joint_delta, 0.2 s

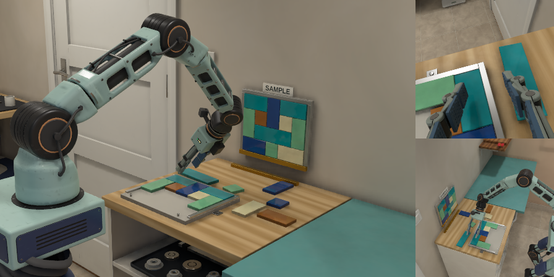R joints 8 56 8 81 -133 -51 -124, 638 160 70, 9 65 -75, 100 -6 7, 57. Torso joints 378. Base. Camera -573 -982 640, 72 63 -28, 66 -75 2

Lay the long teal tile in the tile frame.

R462571469355479442594500 B500500500
